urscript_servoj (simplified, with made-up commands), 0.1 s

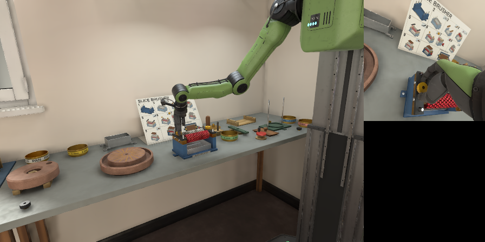R joints 14 30 74 -97 101, 431 -474 126, 4 11 -99, -36 -93 -12, 28, tips 14 26 125, 24 69 125, 6 69 125, -10 41 57. Torso joints 893. Base. Camera 829 452 438, -40 -88 -25, -90 42 -5
servoj([0.2375, 0.5295, 1.2967, -1.6894, 1.7710])
rq_move(181)
set_thumb([0.014, 0.026, 0.125])
set_index([0.024, 0.069, 0.125])
set_middle([0.006, 0.069, 0.125])
set_ring([-0.010, 0.041, 0.057])
set_torso([0.893])
set_base([0.000, 0.000, 0.0000])

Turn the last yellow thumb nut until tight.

servoj([0.1000, 0.5664, 1.4526, -1.5170, 1.5123])
rq_move(178)
set_thumb([0.014, 0.025, 0.125])
set_index([0.023, 0.069, 0.125])
set_middle([0.006, 0.069, 0.126])
set_ring([-0.010, 0.042, 0.056])
set_base([0.000, 0.000, 0.0002])
